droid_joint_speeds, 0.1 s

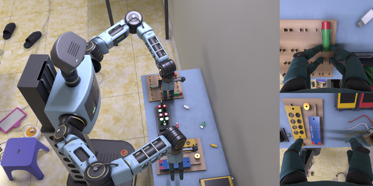R joints 116 49 -113 94 -73 86 -60, 502 -247 155, 0 0 -100, 19 -98 0, 112, tips 19 -66 131, 19 66 131, -19 66 131, -19 -66 131. L joints 101 52 -115 110 -88 73 -23, 445 211 23, 0 0 -100, 18 -98 0, 17, tips 19 16 131, 19 -17 131, -19 -16 131, -19 16 131. Torso joints 619. Base. Camera 531 -814 1411, -14 59 -80, 99 11 -9

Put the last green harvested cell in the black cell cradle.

[0.00, 0.00, 0.00, 0.00, 0.00, 0.00, 0.00, 0.00, 0.000, 0.000, 0.000, 0.000, 0.000, 0.000, 0.000, 0.000, 0.000, 0.000, 0.000, 0.000, 0.00, 0.00, 0.00, 0.00, 0.00, 0.00, 0.00, 0.90, 0.003, -0.051, 0.000, 0.000, 0.049, 0.000, 0.000, 0.050, -0.002, 0.000, -0.041, 0.010, 0.000, 0.000, 0.000, 0.00]
